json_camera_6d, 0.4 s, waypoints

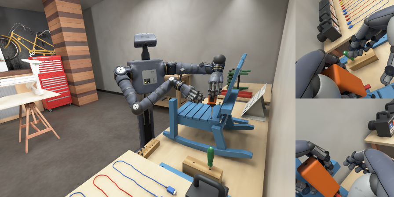R 337 -20 904, 91 41 -6, -21 31 -93, 79, tips 15 0 125, 21 94 126, 4 94 126, -13 94 122, -28 93 107. L 394 -27 888, 7 95 30, 52 -29 80, 36, tips 15 -20 124, 20 -71 125, 4 -72 125, -13 -69 122, -28 -68 109. Base. Camera 664, -7 -95 -30
{"right": {"position": [0.337, -0.020, 0.904], "rotation": [0.362, -0.857, -0.368, -0.207, 0.311, -0.928], "gripper": 0.079, "thumb": [0.015, 0.000, 0.125], "index": [0.021, 0.094, 0.126], "middle": [0.004, 0.094, 0.126], "ring": [-0.013, 0.094, 0.122], "little": [-0.028, 0.093, 0.107]}, "left": {"position": [0.394, -0.027, 0.888], "rotation": [-0.850, -0.102, 0.517, 0.523, -0.285, 0.803], "gripper": 0.036, "thumb": [0.015, -0.020, 0.124], "index": [0.020, -0.071, 0.125], "middle": [0.004, -0.072, 0.125], "ring": [-0.013, -0.069, 0.122], "little": [-0.028, -0.068, 0.109]}, "base": [0.000, 0.000, 0.000]}

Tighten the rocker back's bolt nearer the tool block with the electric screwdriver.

{"right": {"position": [0.348, -0.014, 0.903], "rotation": [0.363, -0.857, -0.366, -0.205, 0.310, -0.929], "gripper": 0.072, "thumb": [0.015, 0.003, 0.125], "index": [0.021, 0.091, 0.126], "middle": [0.004, 0.090, 0.126], "ring": [-0.013, 0.090, 0.122], "little": [-0.028, 0.092, 0.108]}, "left": {"position": [0.394, -0.027, 0.887], "rotation": [-0.843, -0.104, 0.527, 0.534, -0.282, 0.797], "gripper": 0.021, "thumb": [0.005, -0.051, 0.113], "index": [0.020, -0.055, 0.121], "middle": [0.004, -0.061, 0.122], "ring": [-0.011, -0.064, 0.120], "little": [-0.028, -0.067, 0.109]}, "base": [0.000, 0.000, 0.000]}
